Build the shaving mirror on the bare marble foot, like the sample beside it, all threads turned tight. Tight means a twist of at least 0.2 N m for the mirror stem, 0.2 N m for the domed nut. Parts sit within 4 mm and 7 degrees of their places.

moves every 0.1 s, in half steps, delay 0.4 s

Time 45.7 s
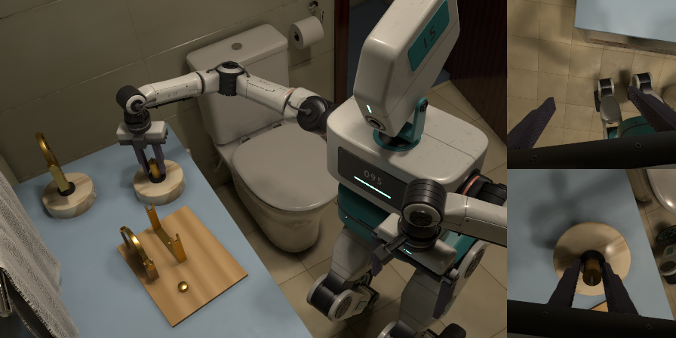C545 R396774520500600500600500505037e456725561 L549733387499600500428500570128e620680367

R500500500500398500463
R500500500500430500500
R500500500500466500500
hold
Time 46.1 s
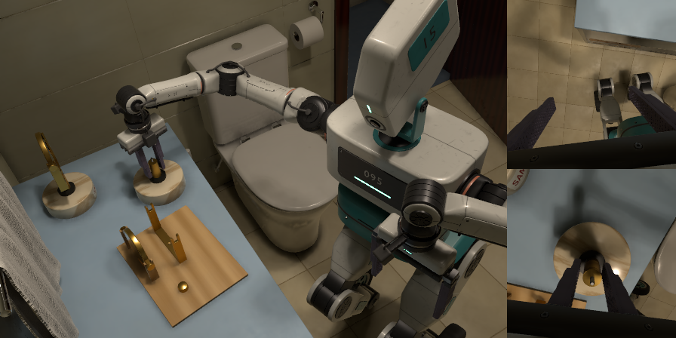C545 R396774520500600500556500583037e456725561 L549733387499600500428500570128e620680367

R499500498500498500500
hold
hold
hold
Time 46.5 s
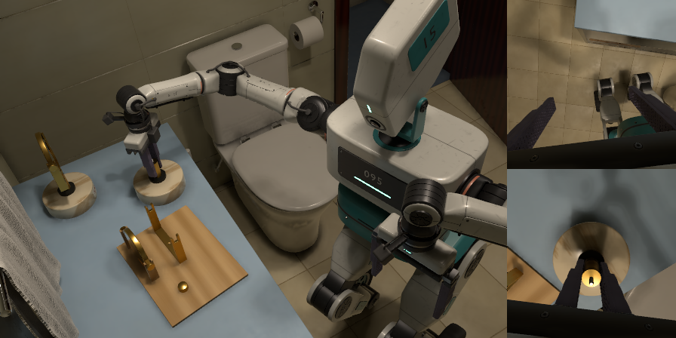C545 R396774520500600500525500597027e456725561 L549733387499600500428500570128e620680367

hold
R500500500500548500500
R499500498500594500500
R499500498500608500500
R499500498500610500500
R499500498500610500500
R499500498500610500500
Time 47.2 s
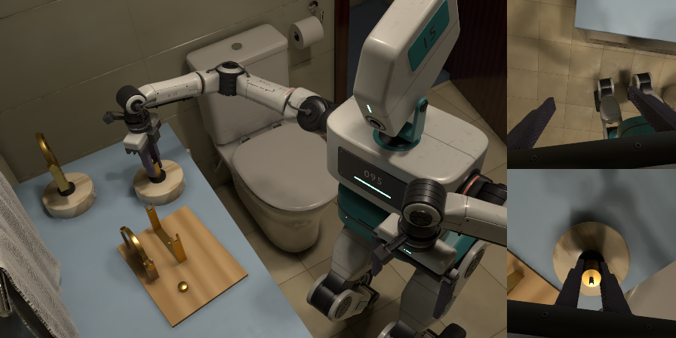C545 R396774520500600500548500588027e456725561 L549733387499600500428500570128e620680367

R499500498500610500500
R499500498500610500500
R499500498500610500500
R499500498500610500500
